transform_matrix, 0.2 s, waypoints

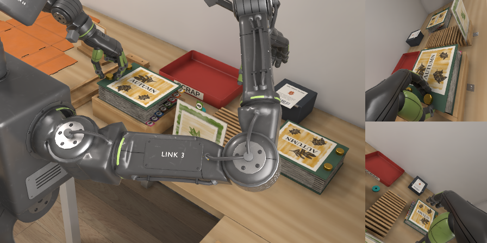R 448 -356 1105, 0 1 -100, 100 -1 0, 96, tips 15 -12 123, 21 106 124, 4 106 125, -13 107 122, -28 104 102. L 424 78 913, 0 0 -100, -69 72 0, 26, tips 14 -27 124, 23 -67 125, 6 -68 125, -10 -40 60, -21 -39 54. Base. Camera -381 -715 1632, 66 43 -62, 59 -80 7
right matrix: 0.011 1.000 0.002 0.448 1.000 -0.011 0.014 -0.356 0.014 0.001 -1.000 1.105; gripper: 0.096; thumb: 0.015 -0.012 0.123; index: 0.021 0.106 0.124; middle: 0.004 0.106 0.125; ring: -0.013 0.107 0.122; little: -0.028 0.104 0.102
left matrix: -0.723 -0.691 0.000 0.424 -0.691 0.723 -0.001 0.078 0.000 -0.001 -1.000 0.913; gripper: 0.026; thumb: 0.014 -0.027 0.124; index: 0.023 -0.067 0.125; middle: 0.006 -0.068 0.125; ring: -0.010 -0.040 0.060; little: -0.021 -0.039 0.054
base: 0.000 0.000 0.000

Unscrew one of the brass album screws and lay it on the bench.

right matrix: 0.011 1.000 0.001 0.448 1.000 -0.011 0.013 -0.355 0.013 0.001 -1.000 1.105
left matrix: -0.899 -0.437 0.004 0.425 -0.437 0.899 0.000 0.078 -0.004 -0.002 -1.000 0.914; ring: -0.010 -0.041 0.063; little: -0.022 -0.040 0.056
